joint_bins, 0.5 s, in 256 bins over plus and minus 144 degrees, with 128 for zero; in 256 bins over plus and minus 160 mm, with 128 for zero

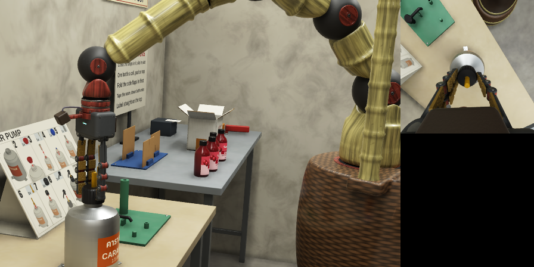R joints -51 38 22 67 0 52 153, 478 552 943, 0 0 -100, -98 21 0, 50. Torso joints 255. Camera -393 1386 1297, 56 -81 -18, -81 -58 6

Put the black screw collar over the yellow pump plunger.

128 128 128 128 128 128 132 116 128
